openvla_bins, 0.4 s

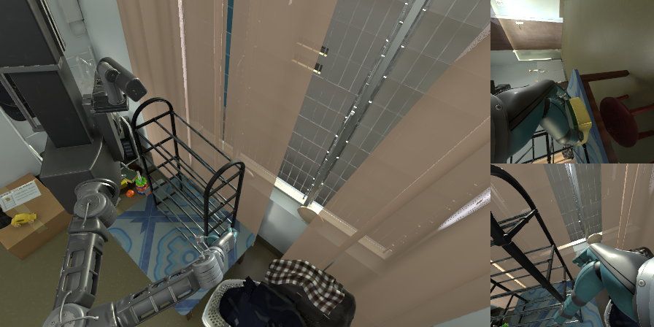R -111 250 955, -48 -8 87, 87 -20 46, 96, tips 15 -12 123, 21 106 124, 4 106 125, -13 107 122. L -714 61 1566, 72 57 39, 25 -74 63, 48, tips 15 -15 124, 21 -78 125, 4 -78 125, -12 -70 122. Base. Camera 1794, 11 -63 -77

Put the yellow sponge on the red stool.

128 128 128 128 128 128 255 128 128 128 128 128 128 128 128 128 128 128 128 128 128 128 128 128 128 88 128 128 128 128 128 128 128 128 128 128 128 128 127 128 127
